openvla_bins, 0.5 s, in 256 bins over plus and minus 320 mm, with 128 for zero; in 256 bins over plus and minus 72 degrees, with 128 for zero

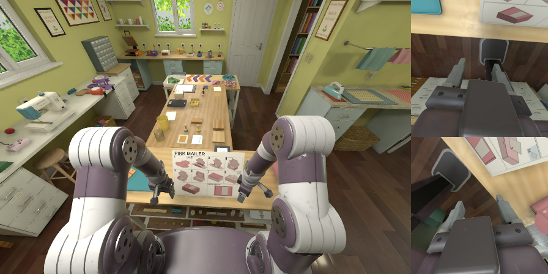R 191 278 683, 0 72 70, 56 -58 60, 75. L -198 282 681, 0 72 69, 99 12 -12, 63. Base. Camera 878, 0 -72 -70

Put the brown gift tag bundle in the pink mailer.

128 128 128 128 128 128 204 128 128 128 128 128 128 171 131 191 127
